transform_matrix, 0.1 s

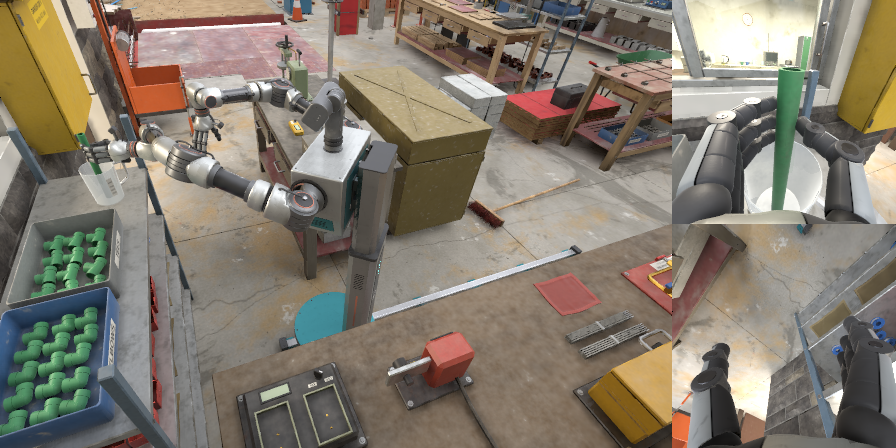R 660 -120 301, 0 0 -100, 0 100 0, 126, tips 0 -75 145, 23 74 147, 0 74 147, -23 74 147. L 921 224 410, 93 36 -1, 36 -93 0, 19, tips 0 21 144, 23 -15 146, 0 -15 146, -23 -15 146. Base. Camera -298 1070 1143, 22 -71 -67, -95 -32 4
right matrix: -1.000 0.000 0.000 0.660 0.000 1.000 0.000 -0.120 0.000 0.000 -1.000 0.301; gripper: 0.126; thumb: 0.000 -0.075 0.145; index: 0.023 0.074 0.147; middle: 0.000 0.074 0.147; ring: -0.023 0.074 0.147
left matrix: 0.008 0.360 0.933 0.921 0.000 -0.933 0.360 0.224 1.000 -0.002 -0.007 0.410; gripper: 0.019; thumb: 0.000 0.021 0.144; index: 0.023 -0.015 0.146; middle: 0.000 -0.015 0.146; ring: -0.023 -0.015 0.146
base: 0.000 0.000 0.000

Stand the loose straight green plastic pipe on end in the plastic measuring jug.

left matrix: 0.008 0.360 0.933 0.921 0.000 -0.933 0.360 0.224 1.000 -0.002 -0.008 0.405; gripper: 0.004; thumb: 0.000 -0.003 0.134; index: 0.023 -0.002 0.141; middle: 0.000 0.000 0.140; ring: -0.023 -0.001 0.141
